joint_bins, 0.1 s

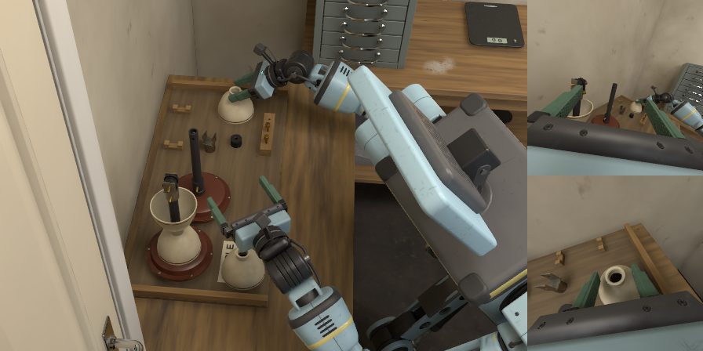R joints -5 35 69 97 -121 53 -11, 264 -796 90, 66 -48 -57, -59 -81 0, 56. L joints 84 -9 -52 91 -112 35 -20, 468 -272 323, 9 -100 3, -100 -9 -1, 110. Torso joints 335. Base. Camera 822 651 1523, -27 -60 -76, -92 40 1

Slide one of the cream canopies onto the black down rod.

128 128 128 128 128 128 128 66 128 128 128 128 128 128 128 255 128 128 128 128
